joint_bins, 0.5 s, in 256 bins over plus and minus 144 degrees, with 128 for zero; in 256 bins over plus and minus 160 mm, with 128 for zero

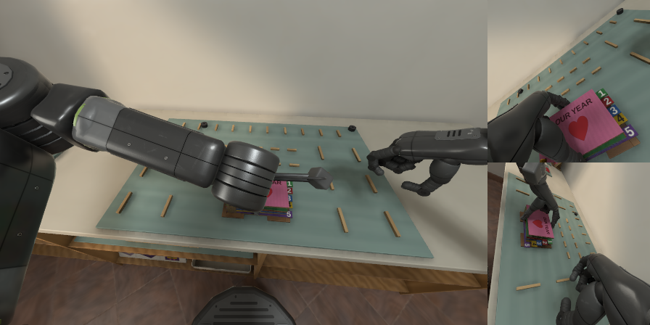R joints 108 89 -67 127 111 -75 -4, 379 -297 146, 0 1 -100, 70 71 0, 18, tips 17 23 106, 17 70 108, 6 43 74, -10 40 66, -21 39 60. L joints 119 15 -95 124 67 -88 108, 412 -36 63, -1 -5 -100, -100 7 1, 96, tips 15 10 124, 24 -104 125, 6 -104 126, -10 -40 63, -21 -39 58. Torso joints 148. Base. Head 0 36. Camera 189 -2 420, 66 0 -75, 0 -100 0

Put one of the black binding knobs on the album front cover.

128 129 128 127 129 127 126 50 128 128 128 128 128 128 128 128 128 128 128 128 128 128 128 129 128 129 128 129 128 127 248 128 124 129 128 130 129 128 130 128 128 128 130 128 128 128 128 128 128 128 128 128
